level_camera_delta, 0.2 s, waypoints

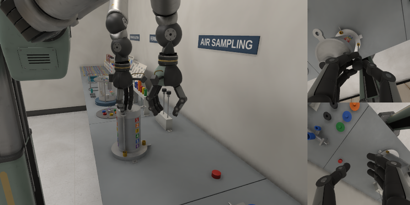R 45 231 611, 1 100 0, -91 1 42, 42, tips 0 -31 145, 23 29 147, 0 29 147, -23 28 146. L -117 277 758, 0 100 0, -15 0 -99, 21, tips 0 18 144, 23 -8 144, 0 -21 147, -23 -9 144. Base. Camera 527, 1 32 95, 100 -2 0

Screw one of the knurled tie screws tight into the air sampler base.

R500500500500501500501t500500500i500499500m500500500r500500500 L497500500499555501485t500489496i500500500m500515495r500500500 B500500500
